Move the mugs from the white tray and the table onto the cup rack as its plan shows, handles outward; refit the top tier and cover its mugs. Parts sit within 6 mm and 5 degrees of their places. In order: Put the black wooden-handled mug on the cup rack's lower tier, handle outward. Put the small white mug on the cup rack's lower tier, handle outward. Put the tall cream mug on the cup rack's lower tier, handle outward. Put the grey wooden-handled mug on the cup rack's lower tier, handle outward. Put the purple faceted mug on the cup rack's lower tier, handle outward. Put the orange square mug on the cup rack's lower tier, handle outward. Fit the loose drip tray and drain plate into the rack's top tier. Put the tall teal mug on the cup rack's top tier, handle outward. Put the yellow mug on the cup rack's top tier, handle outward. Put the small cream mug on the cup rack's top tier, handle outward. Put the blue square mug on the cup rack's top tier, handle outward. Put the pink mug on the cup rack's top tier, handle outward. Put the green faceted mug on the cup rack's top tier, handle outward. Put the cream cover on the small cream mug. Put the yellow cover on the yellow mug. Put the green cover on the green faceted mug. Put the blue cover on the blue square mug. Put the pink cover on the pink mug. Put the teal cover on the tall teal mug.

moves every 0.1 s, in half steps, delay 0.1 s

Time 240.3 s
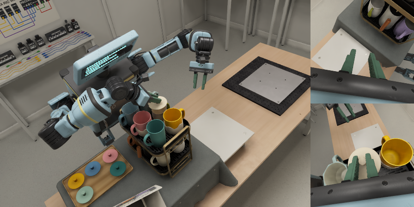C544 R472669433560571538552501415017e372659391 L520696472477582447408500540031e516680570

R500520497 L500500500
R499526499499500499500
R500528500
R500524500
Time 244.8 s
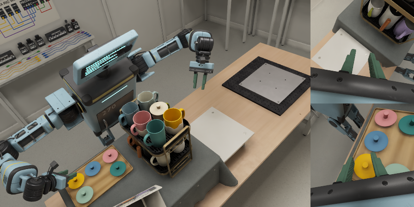C544 R357732390522571567595500469040e285697401 L520696472477582447408500540031e516680570

R501500501
R501506501
R500514500
R500528500501500499500
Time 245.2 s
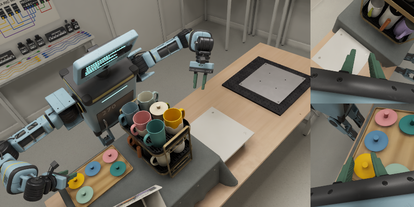C544 R357732390521571567595500469040e285697401 L520696472477582447408500540031e516680570

R500540500
R500544500
R500540500
R500532500
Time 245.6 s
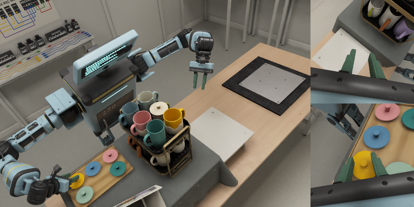C544 R357740390522570568595500469040e285698401 L520696472477582447408500540031e516680570

R500520500
R500510500
R500504500
hold
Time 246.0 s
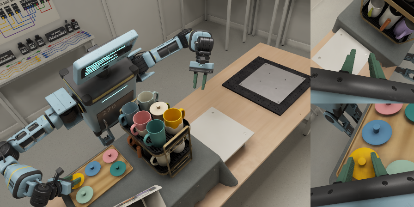C544 R357745390522570568595500469040e286698400 L520696472477582447408500540031e516680570

R500500500500500500460
hold
hold
hold
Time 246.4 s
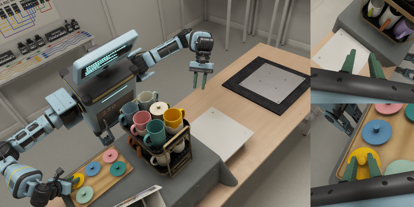C544 R357745390522570568595500469018e286698400 L520696472477582447408500540031e516680570

hold
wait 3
R500492500
R500482500
R506464500
